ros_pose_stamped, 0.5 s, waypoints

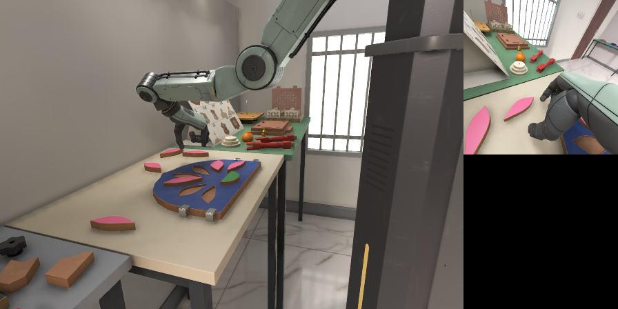R 529 350 64, 34 2 -94, 7 -100 0, 39, tips 20 16 148, 20 96 150, 8 52 89, -13 49 80. Base. Camera -436 410 302, 94 -20 -28, -22 -98 -4
pose: {position: {x: 0.5287, y: 0.3504, z: 0.0643}, orientation: {x: -0.984, y: -0.033, z: -0.175, w: 0.006}}
gripper: {position: 0.0388}
thumb: {thumb_x: 0.0197, thumb_y: 0.0162, thumb_z: 0.1482}
index: {index_x: 0.0196, index_y: 0.0961, index_z: 0.1496}
middle: {middle_x: 0.0081, middle_y: 0.0521, middle_z: 0.0891}
ring: {ring_x: -0.0133, ring_y: 0.0485, ring_z: 0.0797}
base: {forward: 0.0000, left: 0.0000, turn_left: 0.000}

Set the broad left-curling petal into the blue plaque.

pose: {position: {x: 0.4775, y: 0.4903, z: 0.0540}, orientation: {x: -0.942, y: -0.307, z: -0.126, w: 0.041}}
gripper: {position: 0.0387}
thumb: {thumb_x: 0.0198, thumb_y: 0.0161, thumb_z: 0.1482}
index: {index_x: 0.0196, index_y: 0.0962, index_z: 0.1496}
middle: {middle_x: 0.0081, middle_y: 0.0523, middle_z: 0.0889}
ring: {ring_x: -0.0133, ring_y: 0.0485, ring_z: 0.0798}
base: {forward: 0.0001, left: 0.0000, turn_left: 0.000}
